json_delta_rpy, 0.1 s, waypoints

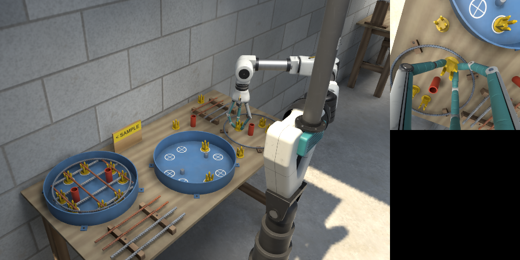R 431 -341 104, 0 0 -100, 100 -4 0, 17, tips 0 -27 201, 8 5 199, -7 5 199. Base. Camera -311 902 1073, 51 -64 -57, -76 -65 4

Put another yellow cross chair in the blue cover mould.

{"arm": {"position": {"x": 2.7, "y": 83.6, "z": 4.3}, "rotation": {"roll": 0.2, "pitch": 0.1, "yaw": -0.8}, "grip": 0.01, "thumb": {"thumb_x": 0.0, "thumb_y": 11.3, "thumb_z": -2.0}, "index": {"index_x": -3.1, "index_y": -8.4, "index_z": -2.4}, "middle": {"middle_x": 2.5, "middle_y": -8.4, "middle_z": -2.3}}}
